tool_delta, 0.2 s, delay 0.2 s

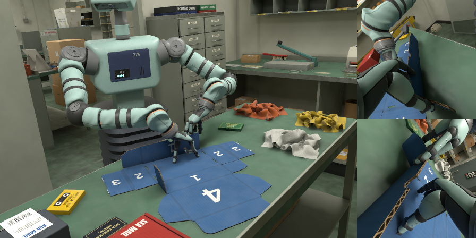R -5 498 1022, 6 99 -13, 92 -1 39, 56, tips 12 -8 104, 12 85 105, 5 37 62. L 28 451 1128, -11 99 10, 69 1 72, 49, tips 13 3 104, 12 -80 105, 5 -36 62. Base. Camera 510, -2 32 95, 100 7 0

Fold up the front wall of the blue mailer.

R502498512501501500485t506507502i504499501m500500500 L513476504502499489501t502499500i499496499m500499500 B500500500
